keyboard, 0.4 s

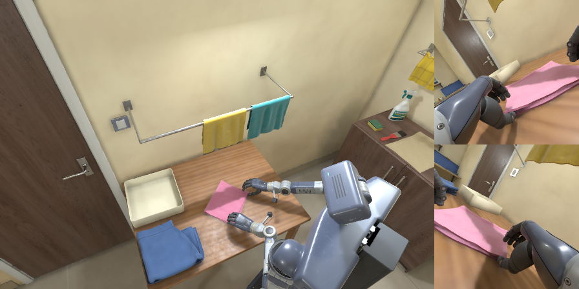R 185 1342 893, -58 81 8, -75 -57 34, 34, tips 15 22 124, 21 71 125, 4 71 125, -12 71 122, -28 73 109. L 100 1342 708, -44 81 40, 74 57 -34, 34, tips 15 -22 124, 21 -71 125, 4 -71 125, -13 -71 122, -28 -73 109. Base. Camera 2159, 0 72 70, 100 0 0

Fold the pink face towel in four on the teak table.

R> d3 r4 s2 e1 l1 x1 L> d4 r5 s1 k1 q1 l1
